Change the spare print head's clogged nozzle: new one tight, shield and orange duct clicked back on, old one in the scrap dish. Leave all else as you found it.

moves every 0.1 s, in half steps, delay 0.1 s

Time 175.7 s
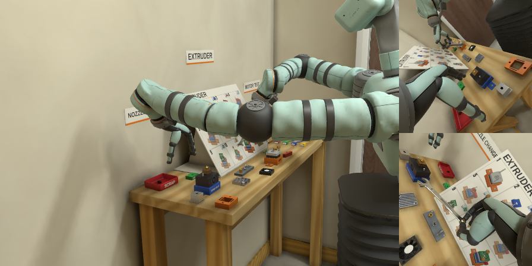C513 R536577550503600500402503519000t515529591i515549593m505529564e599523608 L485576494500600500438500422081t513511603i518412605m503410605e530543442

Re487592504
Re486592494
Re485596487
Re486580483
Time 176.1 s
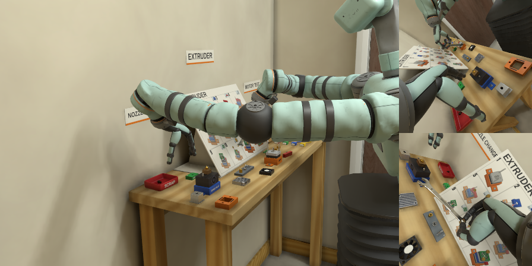C513 R536577550503600499402503519000t515529591i515549593m505529564e597543609 L485577494500600500438500422081t513511603i518412605m503410605e530544442

hold
hold
hold
hold
hold
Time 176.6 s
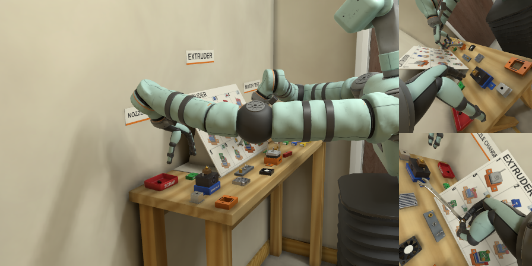C513 R536577550503600499402503520000t515529591i515549593m505529564e596552607 L485577494500600500438500422081t513511603i518412605m503410605e530544441

R506496511490502504500 L506498494499488496500t500491502i500504501m500504500
R511496523477506508500 L506500489499476493500t500485502i500510501m500510500
R513496527472508511500e558540524 L507502487499472490500t500484501i500511500m500512500
R513496530469508511500 L507502487499470487500t500488500m500512500
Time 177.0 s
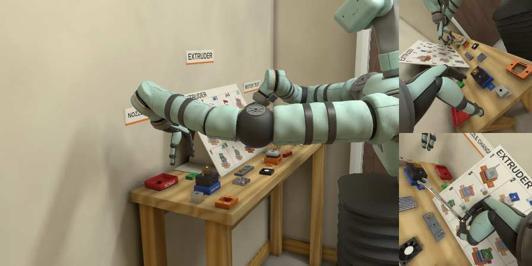C513 R537577553499599488403502522000t515529591i515549593m505529564e601554610 L485577492504600499447501415070t513501605i517420607m503417605e530545438

R514496531469508511500 L506502486497468489500t500491500i500507499m500512500
R515496530467508513500 L504504484499468490500t500495500i500504500m500510500
R514496531467508513500 L504504484500468489500t500496500i500505500m500505500
R515498533469508511500 L506504486499468487500t500499500i500501500m500500499
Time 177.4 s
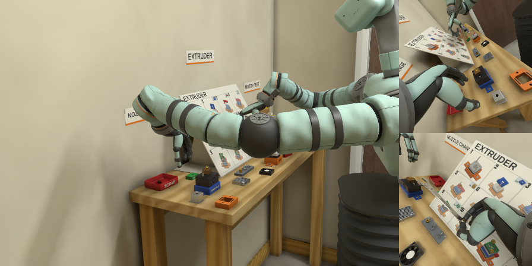C513 R539576559489593464404500528000t515529591i515549593m505529564e616562615 L486578490513599500470504405048t513490605i517428605m503430605e530548430

R517498537470508513500e568538503 L506502486497468489500t500495500i500503500m500501500
R520498540470508513500e568542498 L504504484497468489500t500499500m500502500
R522500543469508511500 L504504484500470489500t500497500i500503500m500502500
R527498550469508511500 L504504484500470489500t500502500
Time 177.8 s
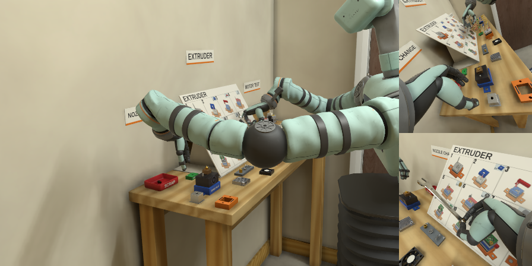C513 R542576567479580444406499534000t515529591i515549593m505529564e633569617 L487580487522598502495504400043t513487605i517431605m504432605e531551421

R535498561472508511500 L506504486500468489500
R543500572476508510500e575534479 L506506486499468490500
R548500577486506506500e565524481 L504506487500468489500
R552500578e554508486 L504508487503468489500
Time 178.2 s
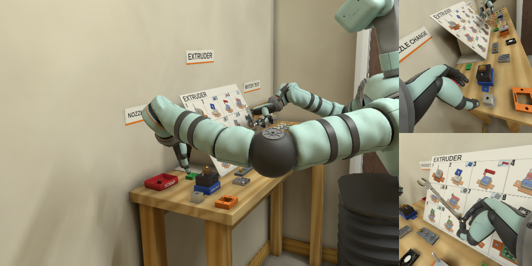C513 R550575582469565431408499540000t515529591i515549593m505529564e651576614 L488581484529595508519503402044t513489605i517432605m504432605e533553413

R553500577e545500489 L504512487503468489500
R555500575503500497500e538498490 L504512487501468490500
R553500574504500496500e533496493 L504512487503468492500
R555502572504500496500 L506516489506470492500
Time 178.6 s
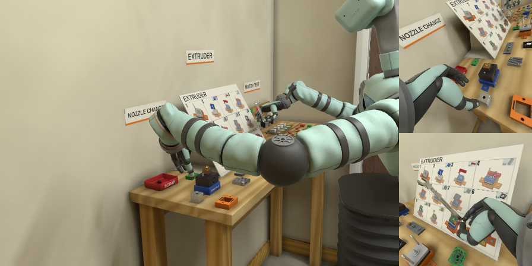C513 R561576600469565431409499541000t515529591i515549593m505529564e663577611 L489584482533593518544502410044t513489605i517432605m504432605e536555405

R556504571507500496500 L504516490507470490500
R555504570509498494500 L504516490507468490500
R555504570507498496500 L507518490506468492500
R555504570507500496500 L507520490506468492500e516500473
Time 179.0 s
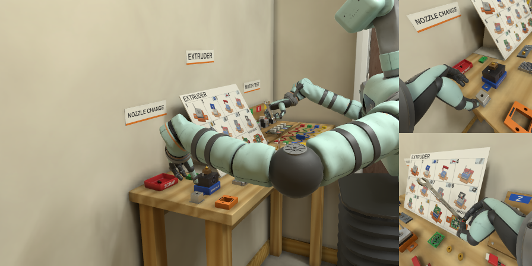C513 R573577617470569434409500541000t515529591i515549593m505529564e670575610 L489589481534589531564502423044t513489605i517432605m504432605e540557398

R556504571509500494500e506492500 L504520490507468493500
R556504571509500494500 L504518490507470493500
R553504571507500496500 L506516492506474492500
R553504571507500496500 L504512493506478494500
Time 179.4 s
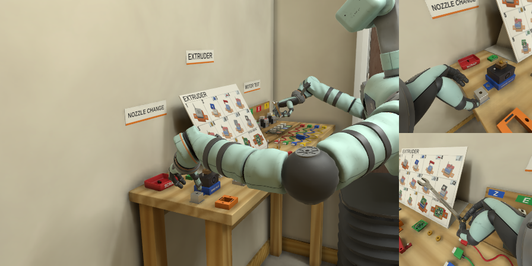C513 R586579634471573438409500542000t515529591i515549593m505529564e673573609 L490593479531585543581501441044t513489605i517432605m504432605e544557392

R553504571509500494500
R555504570509498494500 L501498499500498500500
R555504570507498496500 L501498499
R553504571507500496500 L501498499500500500500
